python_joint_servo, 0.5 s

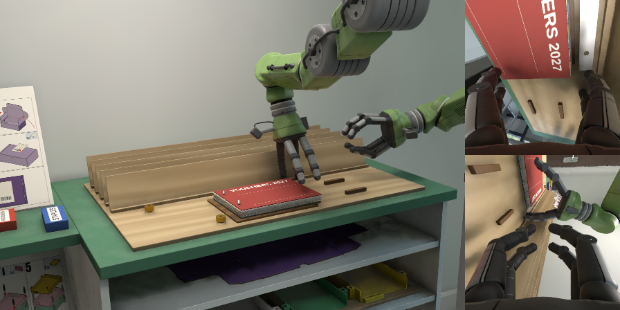R joints 14 -22 47 42 -132 101 33, 445 -38 931, 26 94 -21, 1 22 98, 19, tips 18 -17 147, 18 17 147, -18 17 147, -18 -18 147. L joints -7 -8 55 37 142 127 -51, 424 126 868, -32 -7 -95, 93 -24 -29, 126, tips 18 74 147, 18 -74 147, -18 -74 147, -18 74 147. Torso joints 844. Base. Camera -649 799 1257, 88 -41 -25, -43 -90 -3
right.servo_j([0.251, -0.387, 0.820, 0.736, -2.306, 1.768, 0.581])
right.gripper.move(0.019)
right.move_thumb(0.018, -0.017, 0.147)
right.move_index(0.018, 0.017, 0.147)
right.move_middle(-0.018, 0.017, 0.147)
right.move_ring(-0.018, -0.018, 0.147)
left.servo_j([-0.124, -0.132, 0.954, 0.639, 2.475, 2.208, -0.886])
left.gripper.move(0.126)
left.move_thumb(0.018, 0.074, 0.147)
left.move_index(0.018, -0.074, 0.147)
left.move_middle(-0.018, -0.074, 0.147)
left.move_ring(-0.018, 0.074, 0.147)
torso.move(0.844)
base.move(0.000, 0.000, 0.000)

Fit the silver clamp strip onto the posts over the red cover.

right.move_thumb(0.018, -0.017, 0.146)
right.move_index(0.018, 0.018, 0.147)
right.move_ring(-0.018, -0.017, 0.147)
left.servo_j([0.008, -0.157, 0.990, 0.621, 2.426, 2.217, -1.025])
left.move_thumb(0.018, 0.075, 0.147)
